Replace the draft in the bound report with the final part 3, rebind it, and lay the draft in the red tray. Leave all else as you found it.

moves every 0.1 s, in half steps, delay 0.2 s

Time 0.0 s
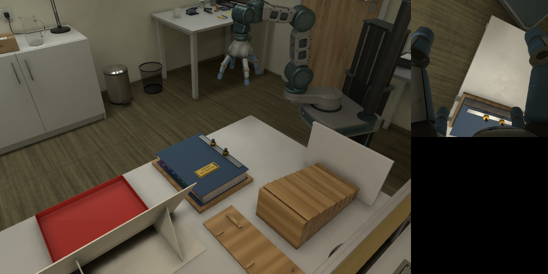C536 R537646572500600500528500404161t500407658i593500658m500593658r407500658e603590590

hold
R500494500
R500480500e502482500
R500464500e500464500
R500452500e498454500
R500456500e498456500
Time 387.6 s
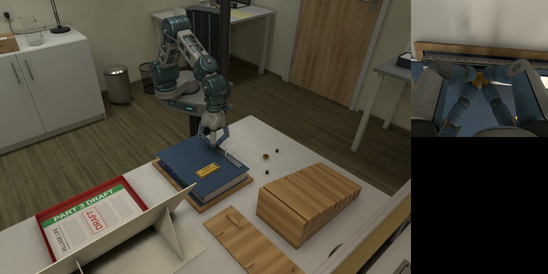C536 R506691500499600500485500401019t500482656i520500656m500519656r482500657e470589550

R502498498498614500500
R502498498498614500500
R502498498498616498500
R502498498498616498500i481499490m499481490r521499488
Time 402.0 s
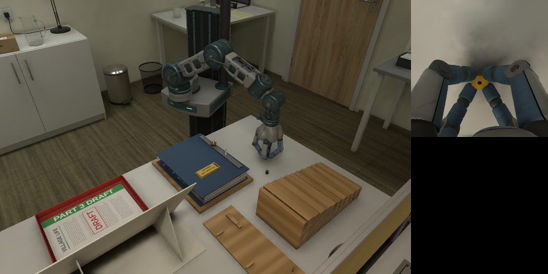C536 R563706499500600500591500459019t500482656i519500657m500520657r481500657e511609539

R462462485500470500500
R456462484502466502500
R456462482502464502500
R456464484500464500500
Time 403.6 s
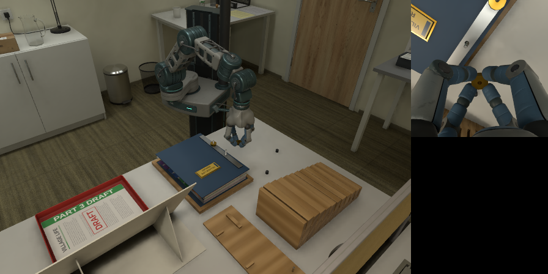C536 R528679485500600500584500554019t500482656i519500657m500520657r481500657e484597540

R485500495500488500500
hold
hold
hold
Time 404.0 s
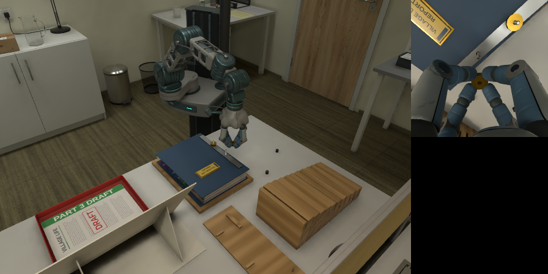C536 R524679484500600500577499564019t500482656i519500657m500520657r481500657e482596540

R494502501
R488504500
R480506502
R476508503
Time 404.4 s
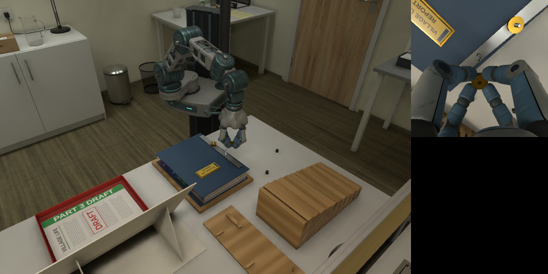C536 R523679484500600501577500564019t500482656i519500657m500520657r481500657e482596540

R478510502
R484510501t500512494i479501488m499479488r522501487
R492510500i479501488m499479488r522501487
R498512500i479501489m499479488r522501488
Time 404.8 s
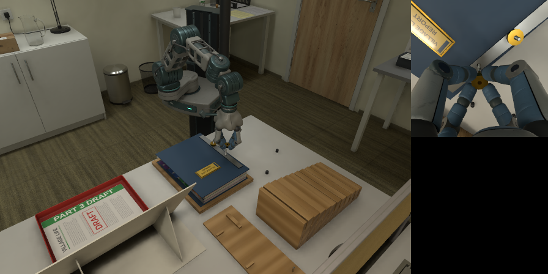C536 R519681484500600500577499564019t500482656i519500657m500520657r481500657e479596540

R500510500i479501488m499479488r522501488
R500506500i479501488m499479488r522501488
Ri479501488m499479488r522501488
Ri479501488m499479488r522501488
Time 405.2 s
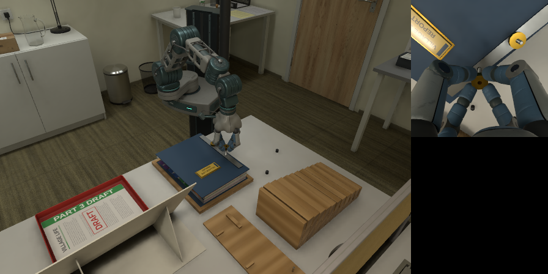C536 R518683484500600501577499564019t500482657i519500657m500520657r481500657e479596540

R500500500i479501488m499479488r522501488
Ri479501488m499479488r522501488
Ri479501488m499479488r522501488
R498500502498500500500i479502488m499479488r522501488
Ri479502488m499479488r522502488
R498502500i479502488m499479488r522502488
R500504500i479502488m499479488r522502488
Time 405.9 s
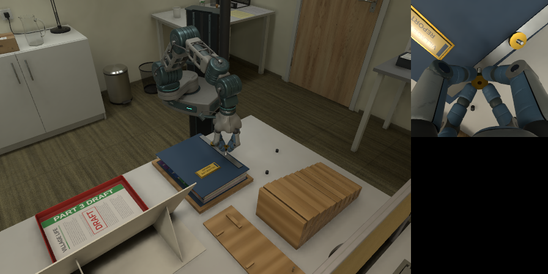C536 R518683484500600500577500564019t500481657i519500657m500520657r481500657e479596540

R500506500i479502488m499479488r522502488
R500506500i479502488m499479488r522502488
R500508500500498500500i479502489m499479488r522502488
R500510500i479502489m499479488r522502488
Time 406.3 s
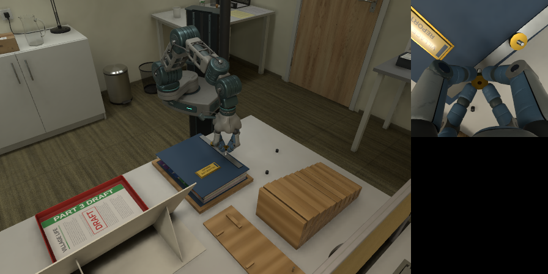C536 R518684484500600500577500564019t500481657i519500657m500520657r481500657e479596540

R500510500i479502489m499479488r522502488
R500510500i479502488m499478488r522502488
R498510500i479502488m499478488r522502488
R498510502i479502488m499478488r522502488
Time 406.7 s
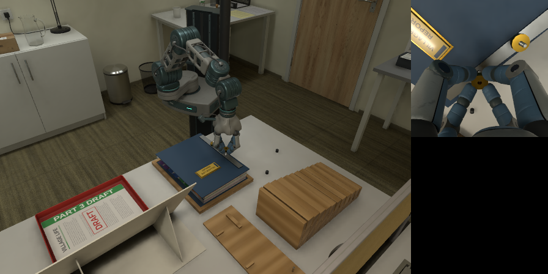C536 R518686484500600500576500565019t500481657i519500657m500520657r481500657e479597540

R500510500i479502488m499478488r522502488
R500510500i479502488m499478488r522502488
R500510500i479502488m499478488r522502488
R500510500t500512495i479502488m499478488r522502488
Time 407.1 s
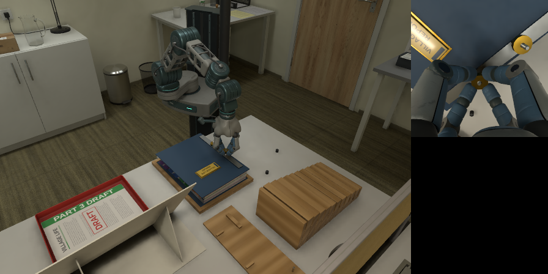C536 R518688484500600500576500565019t500481657i519500657m500520657r481500657e479597539

R500508500i479502488m499478488r522502488
Ri479502488m499479487r522502488
Rt500512494i479502488m499479488r522502488
R500500500i479502488m499479488r522502488
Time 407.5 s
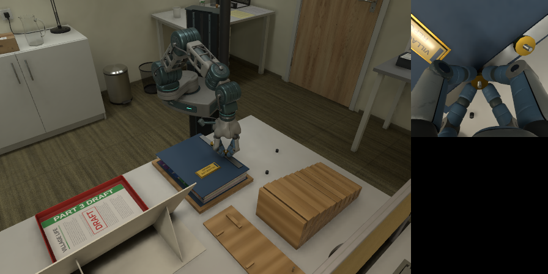C536 R518690484500600499576500565019t500481657i519500657m500519656r481500657e479598539

Ri479502488m499479488r522502488
Ri479502488m499479488r522502488
Ri479502488m499479488r522502488
Ri479502488m499479488r522502488
Ri479502488m499479488r522502488
R500500500500520500500i479502488m499479488r522502488
R502502500500562500500i479502488m499479488r522502488
R502502500500596500500i479502488m499479488r522502488
R502502500500610500500i479502488m499479488r522502488
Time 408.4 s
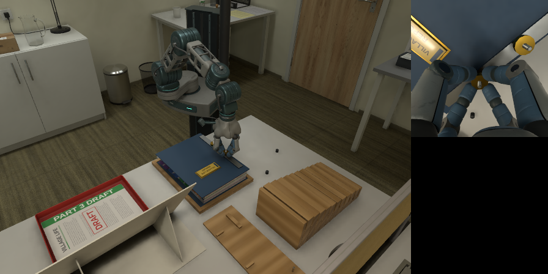C536 R518690484500600500579500561019t500481657i519500657m500519656r481500657e479598539

R502502500500612500500i479502488m499479488r522502488
R502502500500612500500i479502488m499479488r522502488
R502502500500610500500i479502488m499479488r522502488
R502502500500610500500i479502488m499479488r522502488
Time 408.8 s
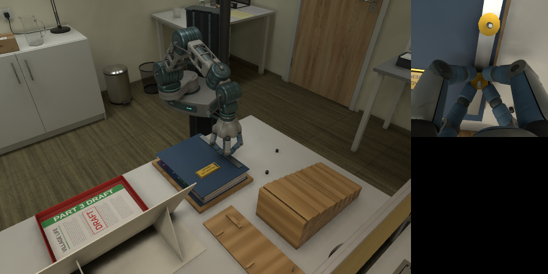C536 R518690484499600500600500492019t500481657i519500657m500519656r481500657e480597539

R502502500500612498500i479502488m499479488r522502488
R502502500500612498500i479502488m499479488r522502488
R502500500500610500500i479502488m499479488r522502488
R502500500500610500500i479502488m499479488r522502488e502500500
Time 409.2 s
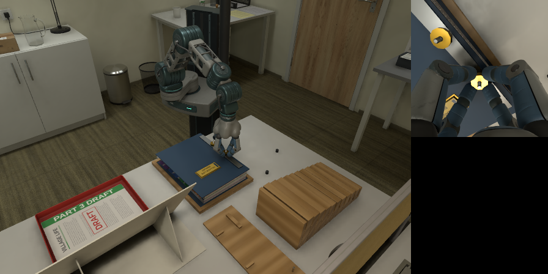C536 R518690484499600500563500422019t500481657i519500657m500519656r481500657e482596539

R502500500500610500500i479502488m498479488r522502488
R502500500498610500500i479502489m498479489r522502488
R502500500498612500500i479502488m498479488r522502488
R500500500498612498500i479502488m498479488r522502487
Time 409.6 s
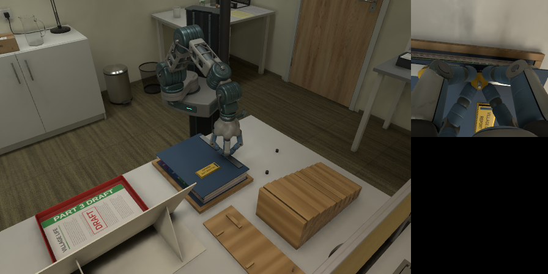C536 R518690484500600500488500401019t500481657i519500657m500519656r481500657e482595539

R500500500500610498500i479502488m498479488r522502487
R500500500500610500500i479502489m498479488r522502488
R500500500500612500500i479502488m498479488r522502488
R500500500500612500500i479502488m498479488r522502488
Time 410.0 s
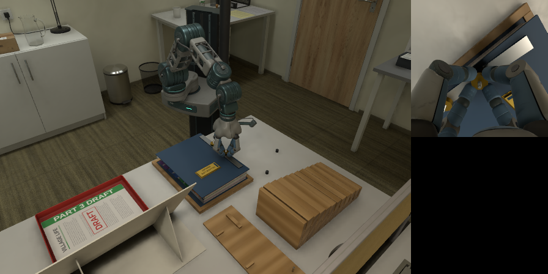C536 R518690484500600500415500448019t500481657i519500657m500520656r481500657e484593539

R500500500500610500500i479502488m498479488r522502488
R502500500498610500500i479502488m498479488r522502488e502498502
R500500502498596500500i479502488m498479488r522502488
R500500502500564500500i479502488m498479488r522502488
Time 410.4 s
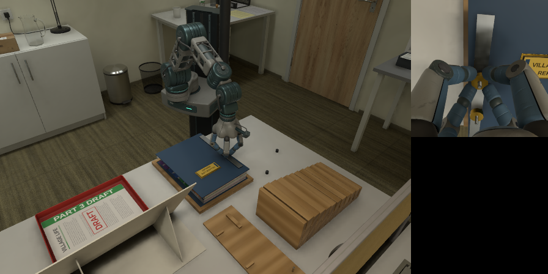C536 R518690484500600500401500515019t500481657i519500657m500520656r481500657e485593539

R502500502500538500500i479502488m498479488r522502488
R502500502500526500500i479502488m498479488r522502488
R500498502500524500500i479502488m498479488r522502488
R500500500500524500500i479502488m498479488r522502488
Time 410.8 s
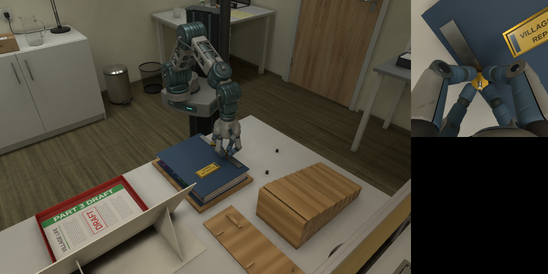C536 R518690484500600500422500562019t500481657i519500657m500520656r481500657e485592539

R500500502500524500500i479502488m498479488r522502488
R502498500500524500500i479502488m498479488r522502488e512494500
R502500500500524500500t500511495i481502490m498481490r520502490e532486506
R502500502500516500500t500505498i491501496m499491496r509501496e534486510
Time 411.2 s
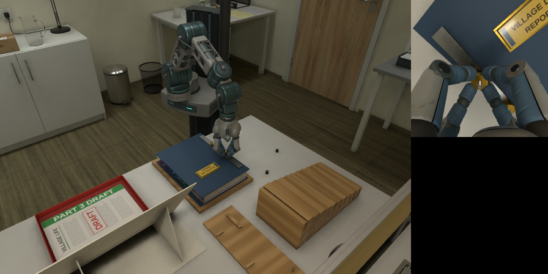C536 R518690484500600500436500577019t500481657i519500657m500520656r481500657e486591539

R502498502500504502500t500499500i501500500m500501500r499500500
R500498502500466502500t500497500i502500500m500502500r497500500
R500500500500420500500t500495500i504500500m500504500r495500500
R500500500500392500500t500494500i505500500m500506500r494500500
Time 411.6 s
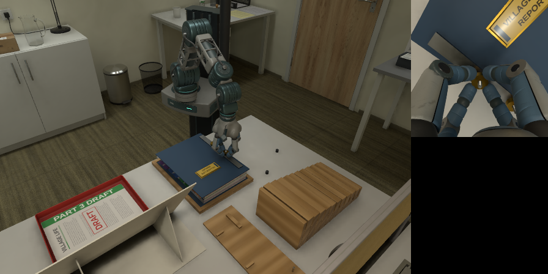C536 R518690484500600500441500581022t500480657i521500657m500521657r480500657e490590540

R500500500500386500500i506500499
R500500500500386500500i503500500m500503500
R498500500502384500500
R500500500502384500500
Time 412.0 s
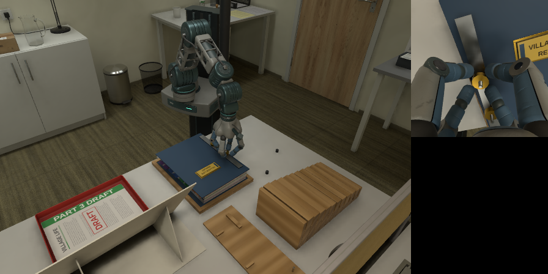C536 R519690484499600500404499529032t500475657i525500657m500526657r475500657e489590540

R500500500500386500500
R500500500500386500500
R500500500500384500500
R498500500502384500500
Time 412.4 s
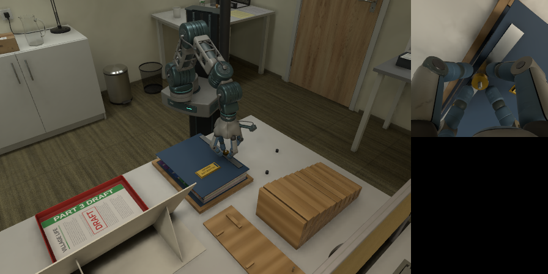C536 R519690484499600500414499448034t500474657i527500657m500527657r474500657e487591540

R500498500502386500500
R500498500500386500500
R500500500500386500500
R500500500500384500500
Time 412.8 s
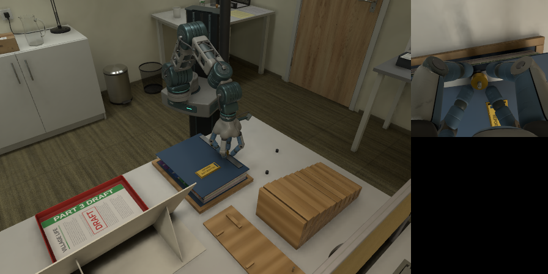C536 R518690484500600500481500402034t500474657i527500657m500527657r474500657e486592539

R500500500502384500500
R500500500502386500500
R498500498500386500500
R500500500500384500500
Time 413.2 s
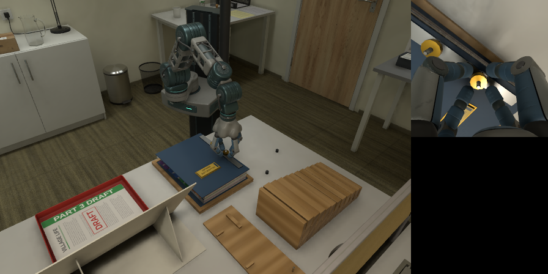C536 R519690484500600500560500420034t500474657i527500657m500527657r474500657e484593539

R500500500500386500500
R500500500500386500500
R498500500500386500500
R500500500500384500500
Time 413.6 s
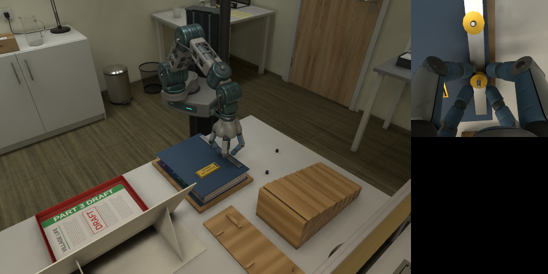C536 R519690484500600500600500490034t500474657i527500657m500527657r474500657e483594539

R500500500500384500500
R500500500500386500500
R500500502500386500500
R500498500500384500500
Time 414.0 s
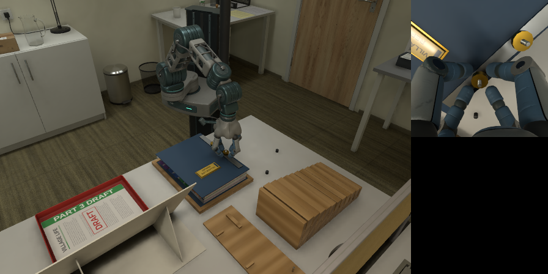C536 R518690484500600500567500575034t500474657i527500657m500527657r474500657e482596539

R500498500500386500500
R500500500500418500500
R500500500500464500500
R500500500500492500500
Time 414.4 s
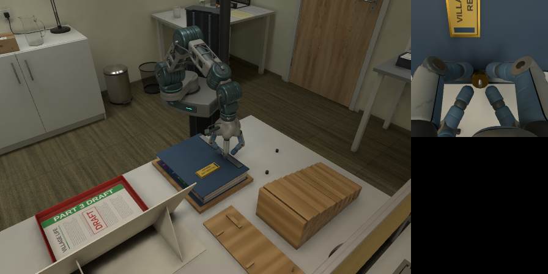C536 R518690484499600500500500600034t500474657i527500657m500527657r474500657e481596539

hold
hold
R500500500500502498500t500508500i492500500m500493500r507500500
Rt500501499i497500499m500499499r502500499
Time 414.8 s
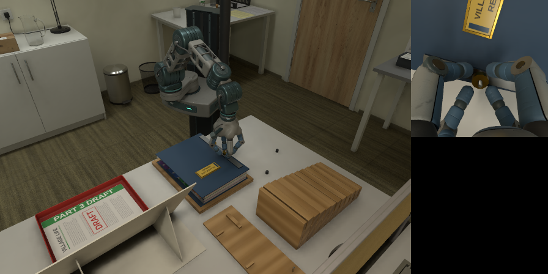C536 R518690484499600500484500599034t500474657i527500657m500527657r474500657e481596539

R498500500500504500500t500506498i490500496m500491497r510500497
R500500500500512500500t500504500i495500500m500497500r504500500
R500500502500546500500t500502501i497500501m500498501r502500501
R500500502500582500500t500499501i503500501m500505502r496500501
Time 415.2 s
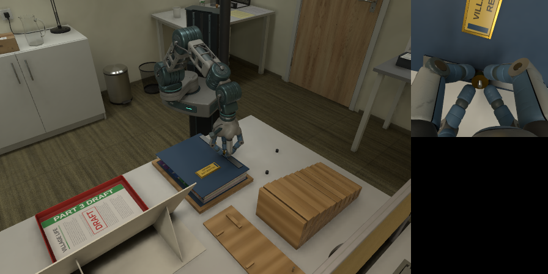C536 R518690484500600500486500599025t500478656i521500656m500522655r479500656e481596539

R500500502500606500500t500502498i493500496m500495497r506500497e500500500
R500500500500612500500t500509495i484500491m500486493r514500492
R500500500500614500500t500513493i477500487m500479489r521500489
R500500500500614500500i480500489m500483491
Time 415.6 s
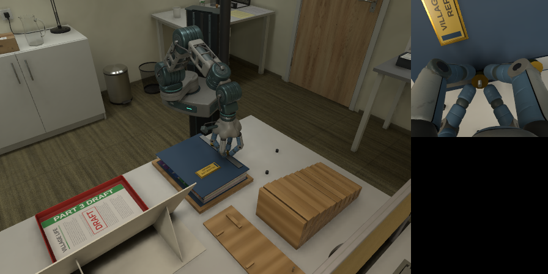C536 R518690484500600500545500589024t500479657i522500657m500521656r480500656e481596539

R500498500500614500500
R500498500500614500500r518500491
R500498500500614500500
R500498502500614500500
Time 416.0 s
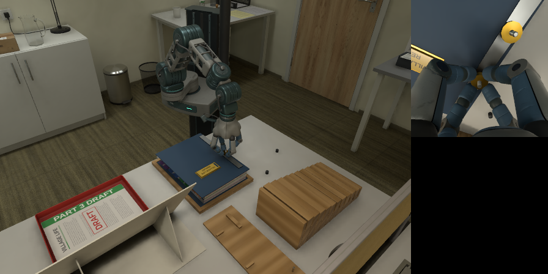C536 R518690484500600500596500528019t500481656i519500656m500519655r481500655e482595539

R502498502500614500500
R502498502500614500500
R502498502500614498500
R502498502500614498500
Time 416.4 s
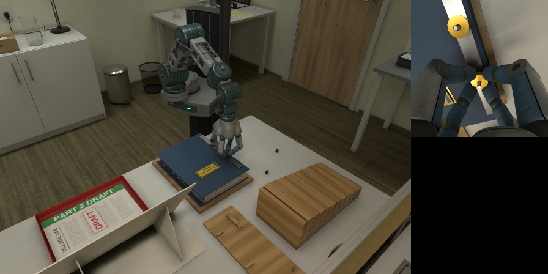C536 R518690484500600500585500448019t500481656i519500656m500519655r481500656e483594539

R502498502500614500500
R502498500502614500500
R502498500500614498500
R502498502500614498500e500496502
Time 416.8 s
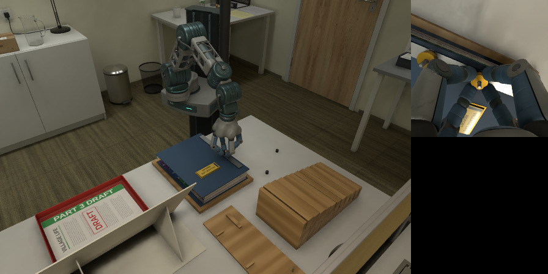C536 R518690484499600500520500402019t500481656i519500656m500519655r481500656e485592539

R502498502500614500500
R502498500500614500500
R502498500500614500500
R502496500500614498500
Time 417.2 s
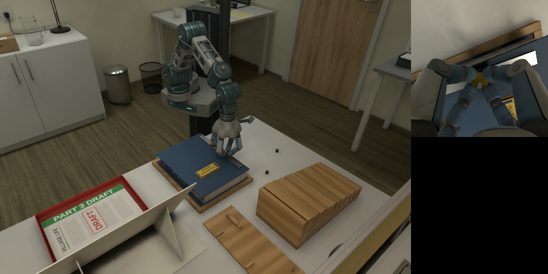C536 R518690484500600500441500419019t500481655i519500656m500519655r481500656e486592539

R502498500500614498500
R502498500498614500500
R502496500498614500500
R502496500500614500500m500485492
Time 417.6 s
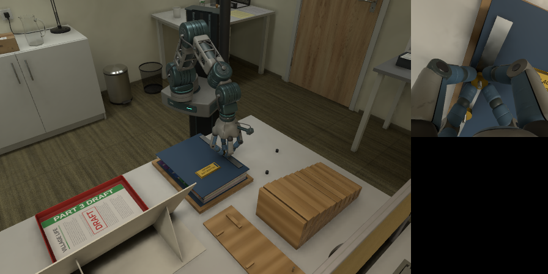C536 R518690484500600500401500489019t500481655i519500656m500519655r481500656e487591539

R502498500500614500500
R502498500500606500500t500508496i485500492m500488494r514500493
R502496500498568500500t500503499i495500498m500496498r505500498
R502496500498518500500t500499500i501500500m500501500r499500500
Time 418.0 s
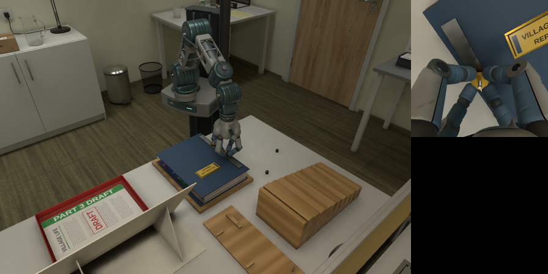C536 R518690484500600500424500565019t500481655i519500656m500519655r482500656e490590540

R502496500500456500500t500497500i503500500m500503500r497500500e489502498
R500498500500410500500
R498500500500388500500
R500500500500384500500r499500500
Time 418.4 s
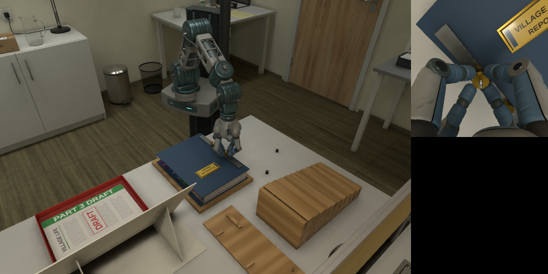C536 R518690484500600500417500555026t500478656i523500657m500523656r479500656e489590540

R500500500500384500500
R498500500500386500500
R500500500500386500500
R500500500500384500500
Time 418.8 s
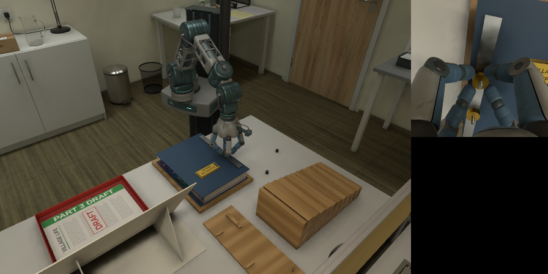C536 R518690484500600500401500486027t500478656i523500656m500523656r478500656e488590540

R500500500500384500500
R498500500500386500500
R500500500500386500500
R500498500500384500500
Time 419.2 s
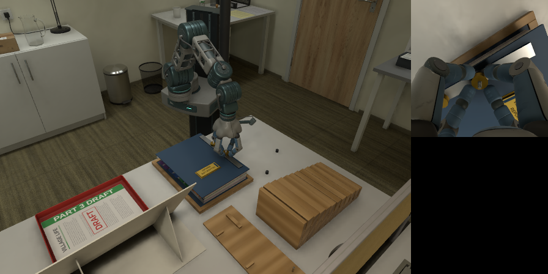C536 R518690484500600499453500412026t500478656i523500656m500523655r478500656e486591539

R500498498500384500500m500499500
R500500500500386502500
R500500500500386502500
R500500500500384500500
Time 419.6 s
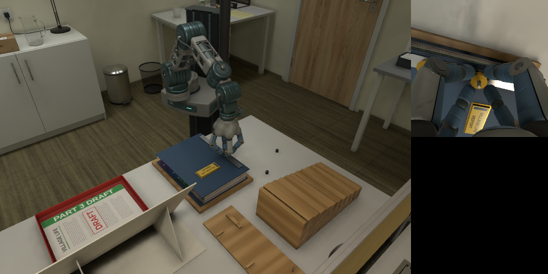C536 R518690484500600499524499403026t500478656i523500656m500522655r477500656e484592539

R500500500500384500500t500499500i501500500r499500500
R500500500500386500500
R500500500500386500500
R500500500500384500500i501500500m500501500r499500500
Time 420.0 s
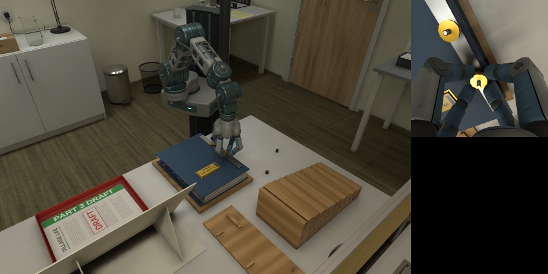C536 R518690484500600500588500453026t500477656i523500656m500522655r477500656e483593539

R498500500500384500500t500498501i502500501m500503501r498500501
R500500502500386500500m500504502r497500501
R500500500500386500500i502500501
R500500500498386500500t500498501
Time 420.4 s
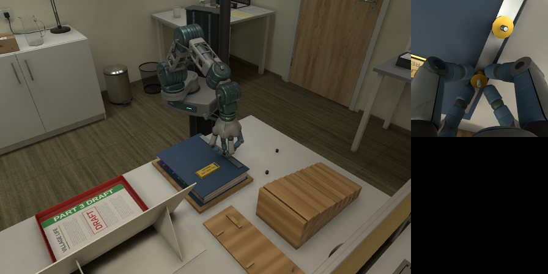C536 R518690484500600500594500533029t500476656i524500656m500523656r476500656e482594539

R500500500498384500500e492510502
R500498500500384500500i501500500m500501500
R500498500500386500500
R500500500500394500500
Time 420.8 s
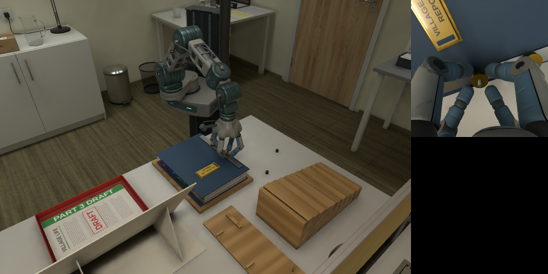C536 R519690484500600500539500592033t500474657i526500657m500526657r474500657e481596539

R498500500500432500500
R500500500500472500500
hold
hold
